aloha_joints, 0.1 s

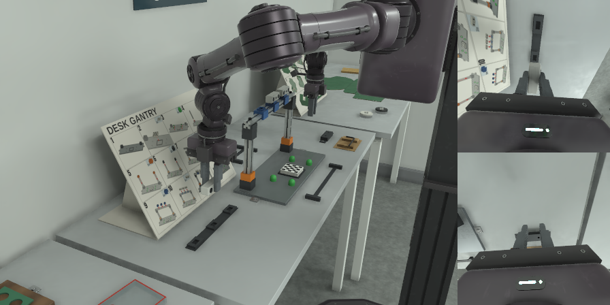R joints 94 78 -123 93 -61 0 104, 399 -473 872, 0 0 -100, 0 -100 0, 24. L joints 91 69 -113 110 -69 -8 40, 402 326 905, 1 0 -100, -100 -1 -1, 21. Torso joints 798. Base. Camera -75 1174 1399, 42 -82 -39, -89 -46 2
[1.584, 1.209, -1.968, 1.927, -1.201, -0.134, 0.700, 0.19, 1.648, 1.365, -2.144, 1.615, -1.071, -0.007, 1.811, 0.22, 0.798, 0.000, 0.000, 0.000]

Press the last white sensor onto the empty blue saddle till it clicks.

[1.657, 1.115, -1.951, 2.003, -1.277, -0.092, 0.868, 0.00, 1.649, 1.366, -2.143, 1.617, -1.072, -0.007, 1.811, 0.22, 0.797, 0.000, 0.000, 0.000]
